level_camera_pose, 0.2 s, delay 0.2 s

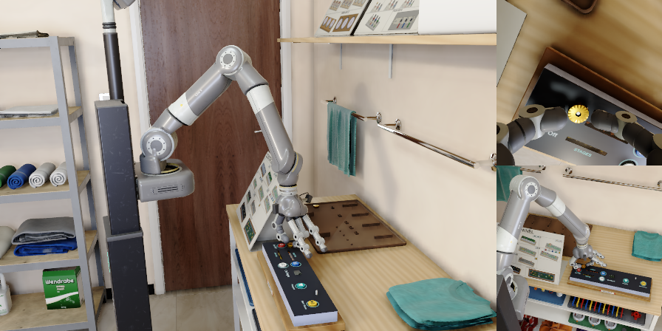R 117 668 1488, 3 100 -5, 58 -5 -81, 26, tips 0 -26 158, 30 124 157, 0 23 160, -30 121 161. Base. Camera 738, -1 26 97, 100 4 0
R529667622503600495558495419026t500500500i500500500m500500500r500500500 B500500500

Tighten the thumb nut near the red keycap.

R529667622505600500600495495026r500505496
